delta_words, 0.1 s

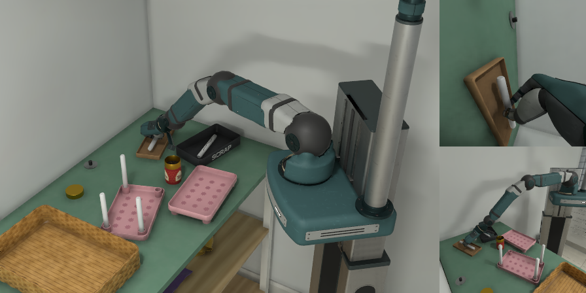R -234 1257 1903, 13 77 63, -98 -1 22, 2, tips 15 35 124, 16 59 126, 7 44 66. Base. Camera 1289, 0 56 83, 100 0 0

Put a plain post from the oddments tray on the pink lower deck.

R left 5 up 40 near 13 cw 4 tipleft 7 close 2t501508498i502491497m500500498 B500500500
